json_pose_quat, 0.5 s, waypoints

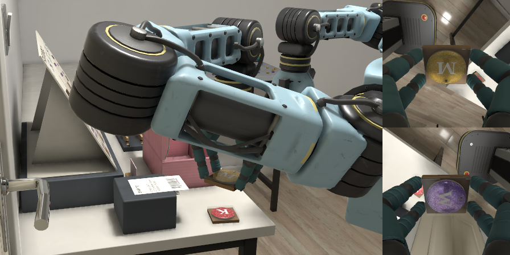R 333 -109 190, 0 -1 -100, -100 -6 0, 53, tips 19 -35 131, 19 35 131, -19 35 131, -19 -35 131. L 306 144 186, 0 0 -100, 100 6 0, 53, tips 19 35 131, 19 -35 131, -19 -35 131, -19 35 131. Base. Camera -128 781 508, 60 -74 -30, -77 -64 3
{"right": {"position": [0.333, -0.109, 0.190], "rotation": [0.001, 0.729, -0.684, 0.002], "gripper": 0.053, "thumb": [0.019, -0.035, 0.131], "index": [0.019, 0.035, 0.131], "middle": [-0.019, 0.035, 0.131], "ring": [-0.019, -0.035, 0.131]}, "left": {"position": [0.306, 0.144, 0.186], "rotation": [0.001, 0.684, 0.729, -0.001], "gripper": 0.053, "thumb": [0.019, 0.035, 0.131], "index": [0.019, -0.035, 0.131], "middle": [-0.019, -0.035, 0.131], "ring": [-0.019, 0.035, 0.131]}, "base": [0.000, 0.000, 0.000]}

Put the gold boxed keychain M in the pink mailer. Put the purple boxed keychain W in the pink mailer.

{"right": {"position": [0.333, -0.110, 0.190], "gripper": 0.038, "thumb": [0.019, -0.028, 0.130], "index": [0.019, 0.022, 0.129], "middle": [-0.019, 0.022, 0.129], "ring": [-0.019, -0.022, 0.129]}, "left": {"rotation": [0.001, 0.684, 0.729, 0.000], "gripper": 0.038, "thumb": [0.019, 0.026, 0.130], "index": [0.019, -0.021, 0.129], "middle": [-0.019, -0.021, 0.129], "ring": [-0.019, 0.022, 0.129]}, "base": [0.034, -0.113, 0.192]}
